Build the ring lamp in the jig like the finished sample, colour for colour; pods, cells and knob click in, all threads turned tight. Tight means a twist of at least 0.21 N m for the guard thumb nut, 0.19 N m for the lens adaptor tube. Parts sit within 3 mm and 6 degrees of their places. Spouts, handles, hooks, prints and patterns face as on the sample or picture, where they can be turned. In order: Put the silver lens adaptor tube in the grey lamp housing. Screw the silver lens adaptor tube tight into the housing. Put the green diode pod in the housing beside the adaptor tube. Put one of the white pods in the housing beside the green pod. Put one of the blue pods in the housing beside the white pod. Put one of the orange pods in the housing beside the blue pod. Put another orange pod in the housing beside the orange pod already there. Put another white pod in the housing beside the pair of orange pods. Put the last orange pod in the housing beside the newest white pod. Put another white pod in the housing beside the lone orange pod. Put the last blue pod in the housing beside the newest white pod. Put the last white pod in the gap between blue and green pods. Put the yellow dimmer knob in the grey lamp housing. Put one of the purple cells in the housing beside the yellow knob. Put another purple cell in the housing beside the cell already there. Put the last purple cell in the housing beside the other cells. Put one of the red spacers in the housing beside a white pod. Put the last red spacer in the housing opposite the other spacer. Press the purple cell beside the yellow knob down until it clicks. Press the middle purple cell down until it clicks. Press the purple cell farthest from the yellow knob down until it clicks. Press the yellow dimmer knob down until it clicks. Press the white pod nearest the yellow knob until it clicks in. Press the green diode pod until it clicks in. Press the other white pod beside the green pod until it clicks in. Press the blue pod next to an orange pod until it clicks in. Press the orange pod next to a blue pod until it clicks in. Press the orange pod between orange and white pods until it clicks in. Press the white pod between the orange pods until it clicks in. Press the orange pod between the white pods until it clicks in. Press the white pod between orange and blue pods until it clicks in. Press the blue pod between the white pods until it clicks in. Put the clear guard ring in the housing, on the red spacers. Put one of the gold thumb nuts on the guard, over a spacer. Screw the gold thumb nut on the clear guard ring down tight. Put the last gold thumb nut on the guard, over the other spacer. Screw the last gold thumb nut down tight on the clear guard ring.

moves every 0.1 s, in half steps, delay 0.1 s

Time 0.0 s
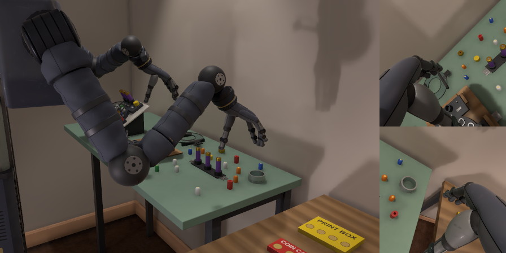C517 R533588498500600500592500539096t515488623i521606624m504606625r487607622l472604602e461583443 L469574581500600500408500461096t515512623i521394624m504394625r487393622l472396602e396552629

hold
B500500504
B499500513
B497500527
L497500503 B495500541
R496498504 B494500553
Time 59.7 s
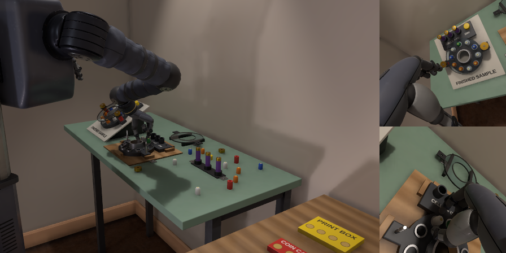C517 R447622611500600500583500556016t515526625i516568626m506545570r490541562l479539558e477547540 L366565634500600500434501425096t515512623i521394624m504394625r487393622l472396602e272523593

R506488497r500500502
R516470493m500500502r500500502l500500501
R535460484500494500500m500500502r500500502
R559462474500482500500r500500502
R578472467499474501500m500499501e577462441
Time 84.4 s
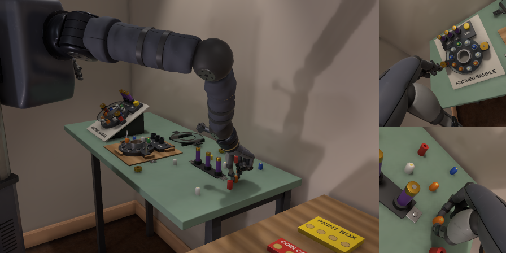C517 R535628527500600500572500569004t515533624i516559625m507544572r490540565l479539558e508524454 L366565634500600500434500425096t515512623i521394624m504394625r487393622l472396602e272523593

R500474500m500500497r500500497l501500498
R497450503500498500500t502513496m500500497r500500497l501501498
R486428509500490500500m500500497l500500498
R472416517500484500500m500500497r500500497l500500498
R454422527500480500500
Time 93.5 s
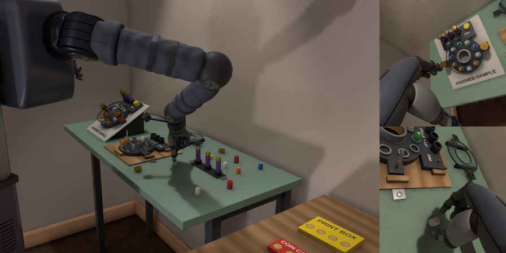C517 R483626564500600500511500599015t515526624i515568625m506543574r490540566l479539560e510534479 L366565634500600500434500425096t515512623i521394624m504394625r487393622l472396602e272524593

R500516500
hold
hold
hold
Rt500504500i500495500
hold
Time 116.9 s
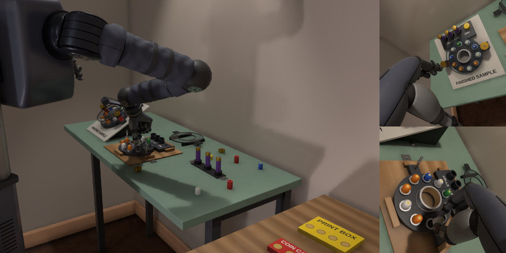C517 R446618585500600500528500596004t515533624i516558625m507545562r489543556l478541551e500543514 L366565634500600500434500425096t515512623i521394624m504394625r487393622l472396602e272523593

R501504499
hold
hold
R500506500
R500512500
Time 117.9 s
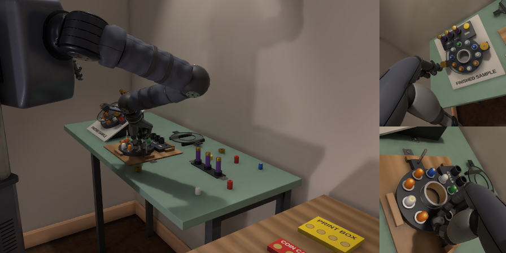C517 R446622585500600500528500596004t515533624i516558625m507545562r489543556l478541551e499546513 L366565634500600500434501425096t515512623i521394624m504394625r487393622l472396602e272523592

hold
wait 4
Rt502507498i501494498
Rt500499500i500499500
R500502500t500498500i500501500
Rt500497500i500503500
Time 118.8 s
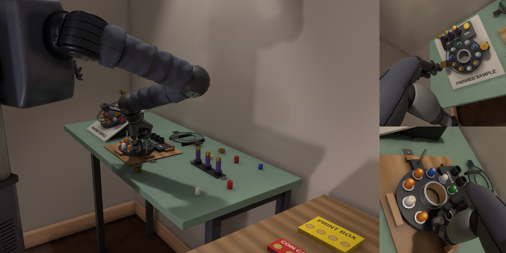C517 R446622585500600500528500596006t515531624i516559626m507545562r489543556l478541551e499546513 L366565634500600500434501425096t515512623i521394624m504394625r487393622l472396602e272523593

Rt500497500i500504500
hold
Rt500499500i499504500m500500502r500499502l500499501
Rm500499507r500498506l501498505
R500486500m500499508r500499504l500499504
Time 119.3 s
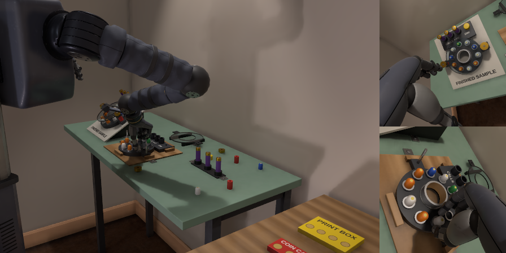C517 R446623585500600500528500596011t515529624i516565625m507545565r490542558l478540552e499546513 L366565634500600500434500425096t515512623i521394624m504394625r487393622l472396602e272523593

R501462499t500499500m500499504r501497504l501498504e510474504
R520444494m500500502r501498504l501499504
R549440487m500500502l501500504
R575450481r500500502
R590468477m500500502r500500502
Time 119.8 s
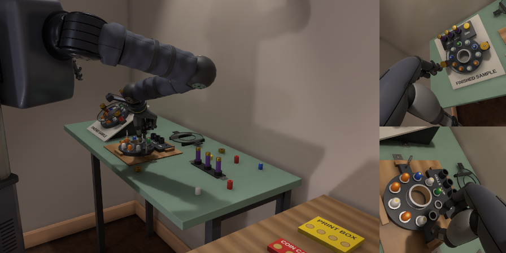C517 R455610582500600500528500596012t515528624i515566625m507544571r491539564l479539559e505536506 L366565634500600500434501425096t515512623i521394624m504394625r487393622l472396602e272524593

R596482474m500500502l500500501e532458428
R599490474m500500502r500501501e526460428
R599494477m499500502r499501501e521466428
R597498475e514472435
R599500474m500500501e509472442
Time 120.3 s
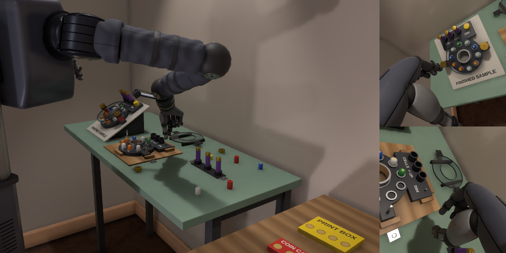C517 R481607575500600500528500596012t515528624i515566625m506543574r490540566l479539560e512527487 L366565634500600500434501425096t515512623i521394624m504394625r487393622l472396602e272524592

R599502474
R600502475
R599506474
R597506475
R597508475
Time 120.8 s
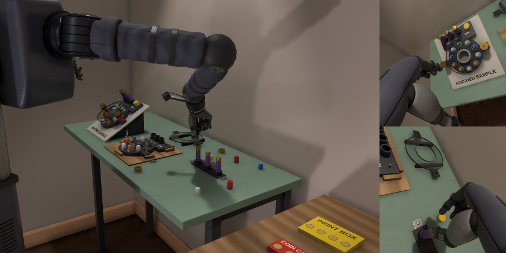C517 R507608568499600500528500596012t515528624i515566625m507543574r490540566l479539560e512522475 L366565634500600500434501425096t515512623i521394624m504394625r487393622l472396602e272523592

R597510475e501482490
R599512474
R597510475
R597512475e499504496
R597514475
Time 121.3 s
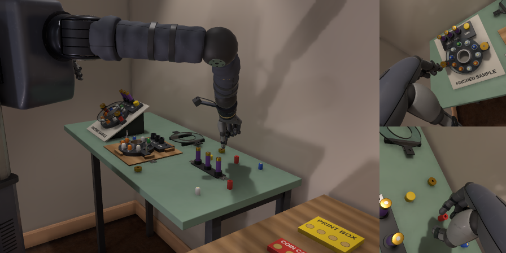C517 R534611561500600500528500596012t515528624i515566625m507543574r490540566l479539560e513519473 L366565634500600500434501425096t515512623i521394624m504394625r487393622l472396602e272524593

R597518472
R596518477
R596522477
R583524478
R561524484500500497500
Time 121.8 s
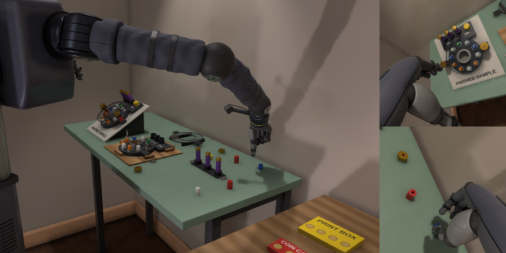C517 R559617554499600500528500596012t515528624i515566625m507543574r490540566l479539560e511530476 L366565634500600500434501425096t515512623i521394624m504394625r487393622l472396602e272524593

R537518491
R516508496
hold
hold
R496510504t500498500i500502500
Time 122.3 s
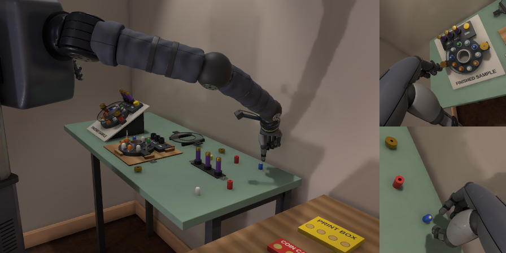C517 R563619553500600500528500596012t515528624i515566625m507543574r490540566l479539560e511533479 L366565634500600500434501425096t515512623i521394624m504394625r487393622l472396602e272524593

R493522510
R490526513
R492524511
R494526506
R499528501
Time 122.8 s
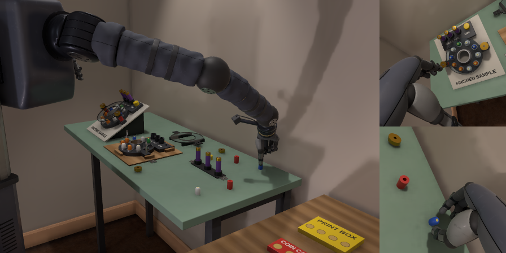C517 R562625555500600500528500596015t515526624i515567625m507544574r490540566l479539560e509538482 L366565634500600500434500425096t515512623i521394624m504394625r487393622l472396602e272524593

R500520500
hold
hold
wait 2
Rt500504500i500496500
Ri500495500
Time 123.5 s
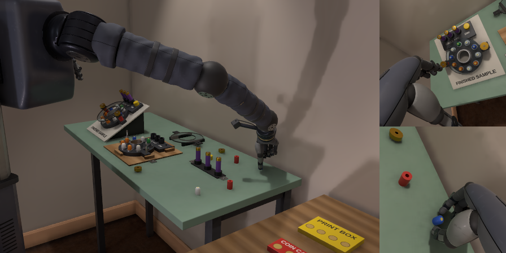C517 R562628555500600500528500596014t515526624i515567626m507544574r490540566l479539560e509540484 L366565634500600500434501425096t515512623i521394624m504394625r487393622l472396602e272524593

Rt500504500i500495500
Rt500503500i500495500
Rt500503500i500495500
Rt500503500i501494500
Rt500501500
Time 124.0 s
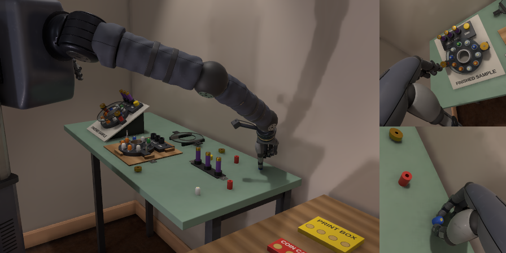C517 R562628555500600500528500596006t515531624i516560626m507544574r490540566l479539560e509540484 L366565634500600500434501425096t515512623i521394624m504394625r487393622l472396602e272524593

Rt500504499i501495498m500500499r500500499l500500499
Rt501510497i501490496m500500497r500500497l500500497
Rt502515496i502487495l501500497
R500496500m500500497r500500497
R494476503i502487496m500500497r500500497l501501498e508472494
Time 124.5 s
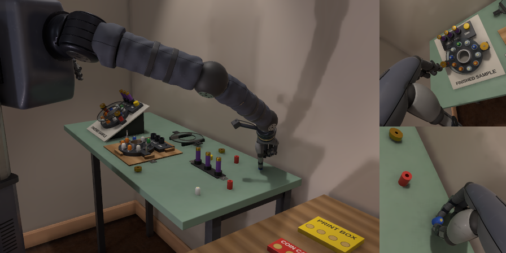C517 R562628555500600500528500596004t515532624i516558625m507544571r490540563l479539557e509539483 L366565634500600500434500425096t515512623i521394624m504394625r487393622l472396602e272524593

R486454506i502486495m500500497l501501498e514454480
R462442510m500500497r500500497l500500498
R435444517m500500497r500501497l500500498
R418450523
R413462526m500500497r500501497l500501498
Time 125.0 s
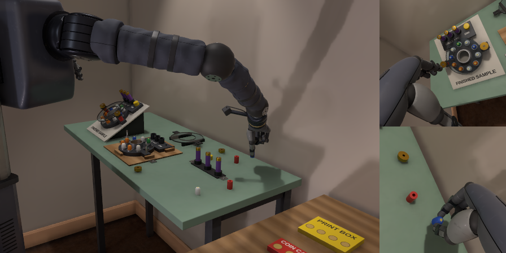C517 R549615559501600500528500596004t515532624i516558625m507544567r490541559l479540554e512524476 L366565634500600500434500425096t515512623i521394624m504394625r487393622l472396602e272524593

R408470528
R407474529m500500497r500501498l500501498
R405478528e500488494
R405482528e500504500
R407486526m500501499r500502499l500501499
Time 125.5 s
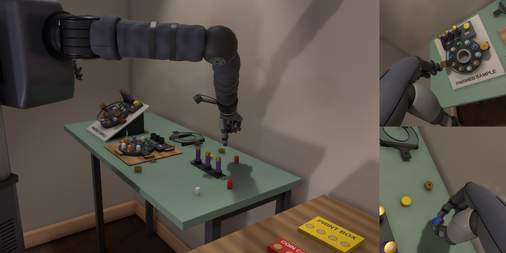C517 R525608567501600500528500596004t515532624i516558625m507544563r490542556l478541551e513518475 L366565634500600500434500425096t515512623i521394624m504394625r487393622l472396602e272524593

R407488529
R405490530
R405492530
R405494528
R405496528e497512542
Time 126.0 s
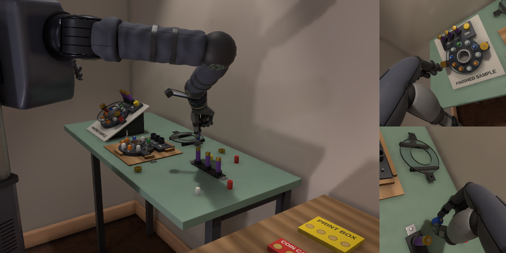C517 R499605575501600500528500596004t515532624i516558625m507545563r490543556l478542551e513522481 L366565634500600500434500425096t515512623i521394624m504394625r487393622l472396602e272524593

R405498528e495514551
R405500528e492518557
R405506528e488526561
R404508529e484524568
R405512528
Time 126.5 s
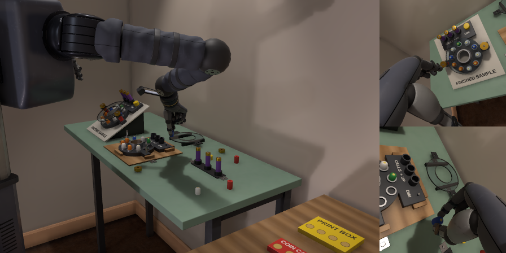C517 R474606583500600500528500596004t515532624i516558625m507545563r490543556l478542551e510527497 L366565634500600500434501425096t515512623i521394624m504394625r487393622l472396602e272524593

R408520528
R413532526
R424542523
R451548513e472536540
R479546504
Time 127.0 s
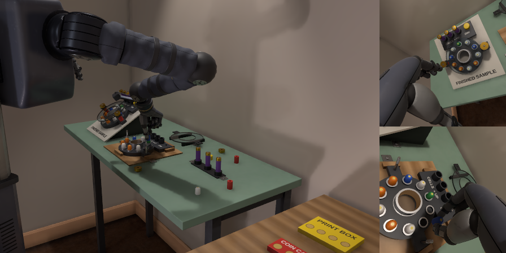C517 R453615589500600500528500596004t515532624i516558625m507545563r490543556l478542551e502538513 L366565634500600500434500425096t515512623i521394624m504394625r487393622l472396602e272523593

R494528500
R501510499
hold
hold
R501504501
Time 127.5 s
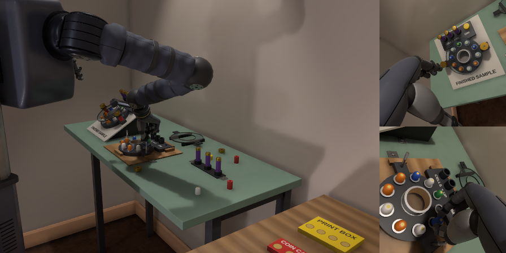C517 R453619589500600500528500596004t515532624i516558625m507545563r490543556l478542551e501540514 L366565634500600500434501425096t515512623i521394624m504394625r487393622l472396602e272523593

R501510501
R501516501
R500518500
R500512500
hold
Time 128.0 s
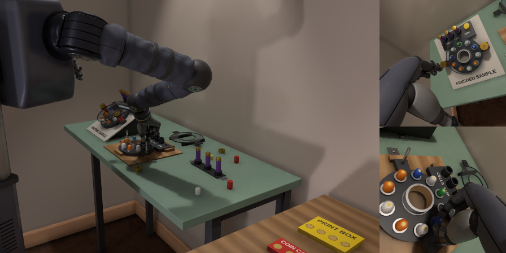C517 R453622590500600500528500596004t515532624i516558625m507545563r490543556l478542551e500542514 L366565634500600500434501425096t515512623i521394624m504394625r487393622l472396602e272523593

hold
Rt502511497i502490497
Rt501504499i501497499
Rt500499500i500501500
Rt500498500i499502500
Rt500497500i499503500
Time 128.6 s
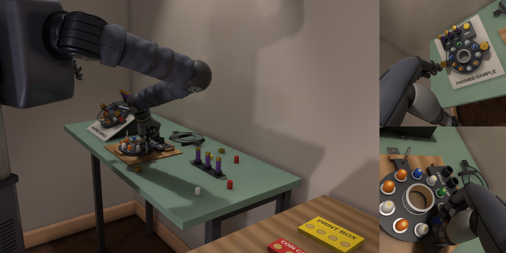C517 R453622590500600500528500596007t515530624i516560626m507545563r490543556l478542551e500542514 L366565634500600500434501425096t515512623i521394624m504394625r487393622l472396602e272523593

Rt500496500i499504500
Rt500494500i499508500m500499505r500498504l501498503
Rt500497500i500506500m500499504l501497505
Rm499499507r500498507l500499503
Rr500500504l500499505
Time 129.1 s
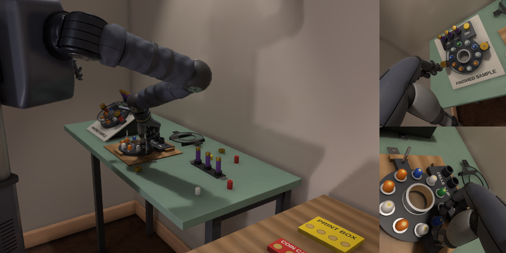C517 R453622590500600500528500596015t515525624i515567626m507544567r490541560l478540555e500542514 L366565634500600500434500425096t515512623i521394624m504394625r487393622l472396602e272524593

R500496500m500501504r500500502
R501474501m500500502r500500502l501499504
R510450501m500500502
R534438494m500500502r500500502e527452479
R559442480500498500500m500500502r500500502e536444454
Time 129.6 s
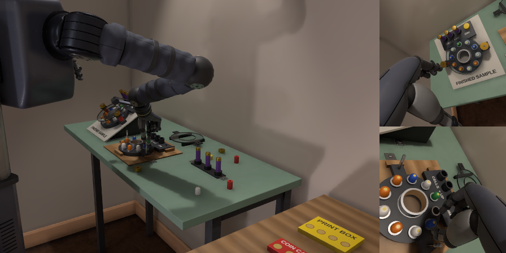C517 R456614589501600500528500596015t515526624i515568626m506544572r490541564l479539559e503537512 L366565634500600500434500425096t515512623i521394624m504394625r487393622l472396602e272523593

R572458456m500500502e540452428
R572474433499496501500r500499501
R567488420
R566496416500498500500
R562502415500498500500
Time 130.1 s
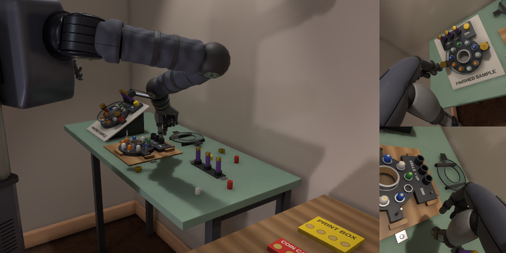C517 R474607572500600500526500597015t515526624i515568626m506543574r490540566l479539559e512527487 L366565634500600500434500425096t515512623i521394624m504394625r487393622l472396602e272524593

R557504413e506472397
R556508412500498500500
R555510411500498500500
R552512408499496501500
R550512409
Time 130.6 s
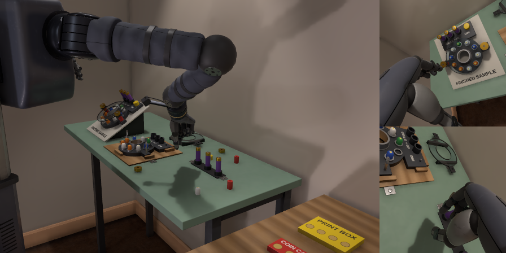C517 R489609548500600500523500597015t515526624i515568626m506543574r490540566l479539559e510521459 L366565634500600500434500425096t515512623i521394624m504394625r487393622l472396602e272523592

R547514409500498500500
R545518406
R543520405500498500500
R540520405
R533524404499498499500
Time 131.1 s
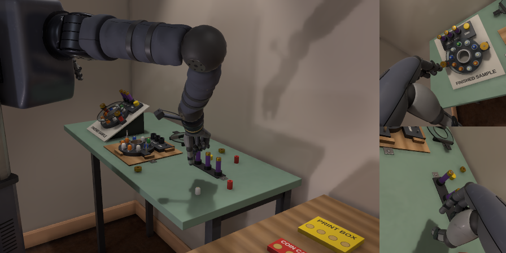C517 R500614523500600501522499598015t515526624i515568626m506543574r490540566l479539559e500515436 L366565634500600500434500425096t515512623i521394624m504394625r487393622l472396602e272523592

R523526405499498499500
R508522424500496500500
R497518446
R496512473
hold
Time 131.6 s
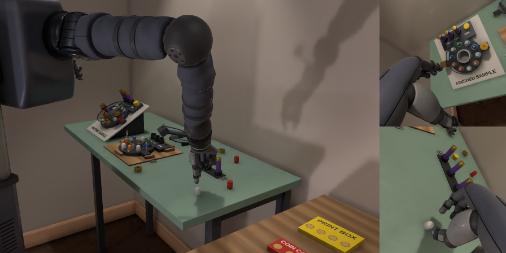C517 R503619505500600501520499598015t515526624i515568626m506543574r490540566l479539559e494512427 L366565634500600500434501425096t515512623i521394624m504394625r487393622l472396602e272524593

hold
hold
R499516501
R500532503
R501536504
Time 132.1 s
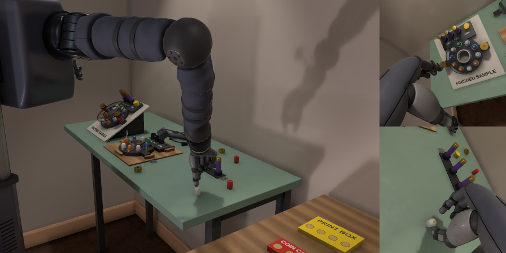C517 R502622505500600500520500598015t515526624i515568626m506543574r490540566l479539559e495515428 L366565634500600500434501425096t515512623i521394624m504394625r487393622l472396602e272524593

R501532501
R500524500
R499516499
hold
R500502500500500500500
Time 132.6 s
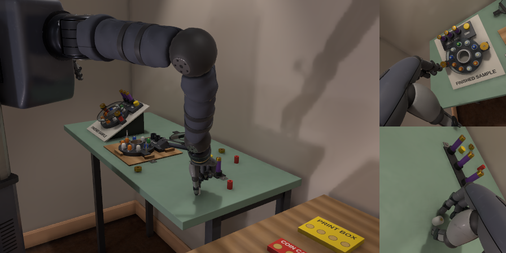C517 R503628505500600500520500598015t515526624i515568626m506543574r490540566l479539559e497518432 L366565634500600500434501425096t515512623i521394624m504394625r487393622l472396602e272524593

hold
hold
Rt500504500i500495500
Rt500505500i500494500
Rt500505500i500494500
Rt500504500i500493500
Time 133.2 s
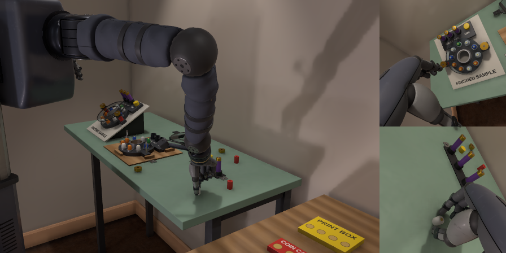C517 R503628505500600500520500598009t515529624i516563626m506544574r490540566l479539559e497518432 L366565634500600500434500425096t515512623i521394624m504394625r487393622l472396602e272524593

Rt500504500i501493500
Rt500504500i501493500
Rt500503499i501495498
Rt501509497i502491496m500500498r500500498l500500499
Rt501515495i502486494m500500497r500500497l501500497
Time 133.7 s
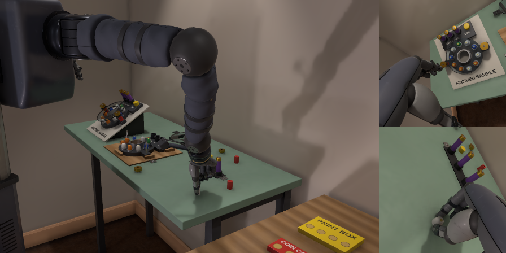C517 R503628505500600500520500598005t515531625i516558626m506544574r490540566l479539559e497518432 L366565634500600500434501425096t515512623i521394624m504394625r487393622l472396602e272524593

Rm500500497
R500496503i502486495m500500497r500500497l501501497
R503480508t502514496m500500497r500500497l500500497
R504464516m500500497
R502450533500506500500m500500497r500500497l500500498
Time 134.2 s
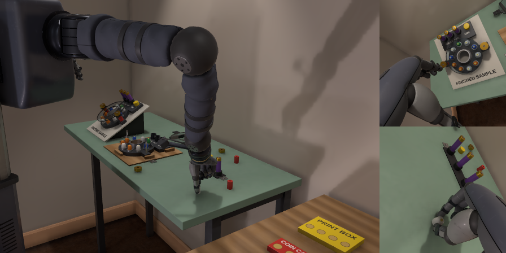C517 R503625506500600500520500598004t515532624i516558625m506544569r491540561l479539555e497515432 L366565634500600500434500425096t515512623i521394624m504394625r487393622l472396602e272524593

R499436555500512500500
R491434572500516500500m500500497r499501497l500501498
R482444581500516500500
R477458589500516500500m500500497
R472468591500518500500
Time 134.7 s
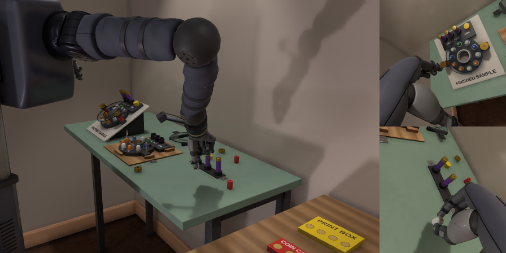C517 R501610523500600500531500595004t515532624i516558626m507544565r490541557l479540552e501515437 L366565634500600500434501425096t515512623i521394624m504394625r487393622l472396602e272524593

R467478594500518500500m500501498r500501499l500501499
R462484592500516500500
R460490592501516499500
R458494591501518499500t502515495r500502499l500501500e526536607
R457500589500518500500e519534614
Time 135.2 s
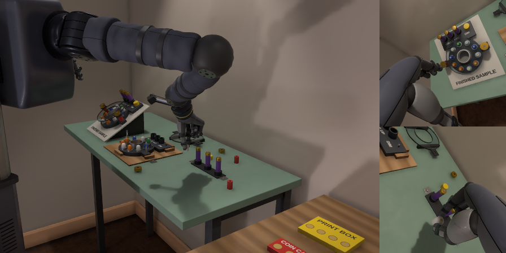C517 R492606548500600500546500589004t515532624i516558626m507545563r490541556l478541551e510525461 L366565634500600500434501425096t515512623i521394624m504394625r487393622l472396602e272524593

R455504591500516500500e509538616
R453510588500516500500e498540619
R451510587500516500500
R450512585501516499500
R447516582500518500500
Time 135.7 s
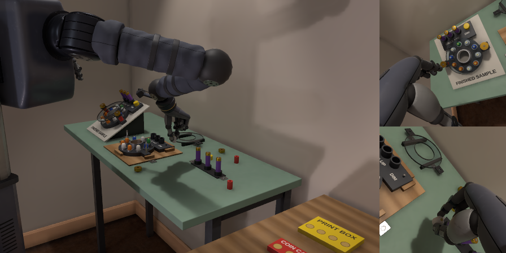C517 R480608572500600500559500581004t515533624i516558626m507545563r490543556l478542551e509535492 L366565634500600500434500425096t515512623i521394624m504394625r487393622l472396602e272524593

R445518581500518500500e461536608
R444522580500516500500e454532604
R441528574501516499500e446536595
R435532568501516499500e437540587
R441530546500516500500e442536567
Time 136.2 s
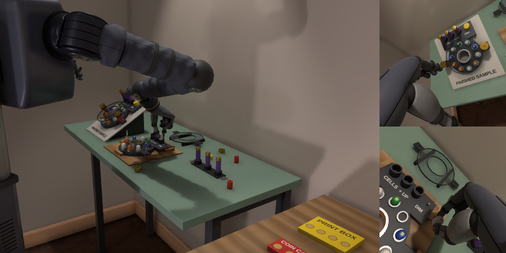C517 R465614593500600500571500570004t515533624i516558626m507545563r490543556l478542551e496545519 L366565634500600500434500425096t515512623i521394624m504394625r487393622l472396602e272524593

R452526517500516500500t503514496e456530541
R470518499501512499500
R487508496501506499500
hold
hold
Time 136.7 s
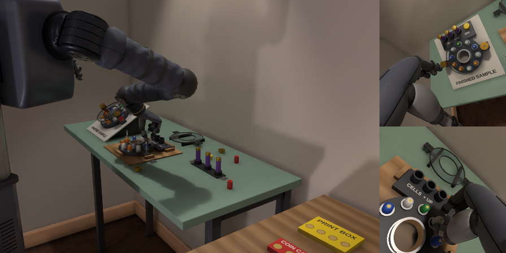C517 R456619597500600500578500562004t516533624i516558626m507545563r490543556l478542551e490550525 L366565634500600500434501425096t515512623i521394624m504394625r487393622l472396602e272524593

hold
R503504500
R504510501
R503516500
R501518499
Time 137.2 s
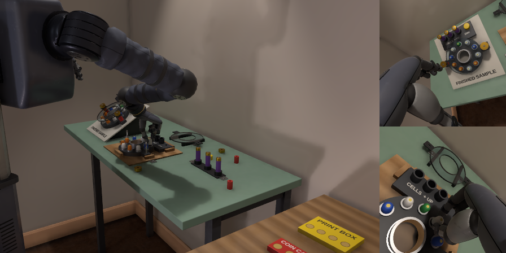C517 R456621598500600500578500563004t517533624i516558626m507545563r490543556l478542551e490551524 L366565634500600500434501425096t515512623i521394624m504394625r487393622l472396602e272524593

R501512499
R500504500
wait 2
Rt501507498i501493498
Rt500501500i500499500
Rt500498500i500501500
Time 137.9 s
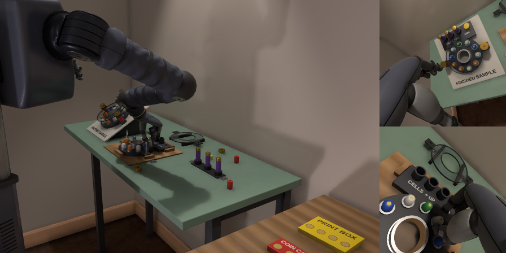C517 R456622598500600500578500563005t517532624i516558626m507545563r490543556l478542551e489551524 L366565634500600500434501425096t515512623i521394624m504394625r487393622l472396602e272524593

Rt500497500i500503500
Rt500496500i500504500
Rt500493500i499510500m500500502r500499502l500499501
Rt499493500i499510500m500501504r500497503l501498505
Rt499496500m500500505r500498506l500499503
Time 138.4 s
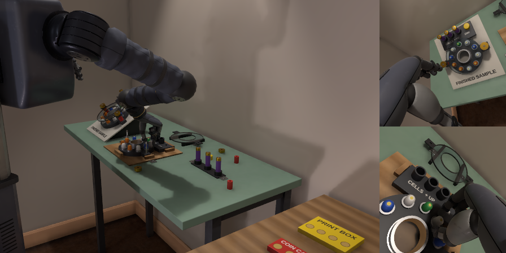C517 R456622598500600500578500563015t516526624i516566626m507545564r490542557l478541552e489551524 L366565634500600500434500425096t515512623i521394624m504394625r487393622l472396602e272524593

Rm500498508r500499504l501499505
Rm500498507l501499504
Rm500499504r500500502
Rm500500502r500500502l500499502
R506488497r500500502
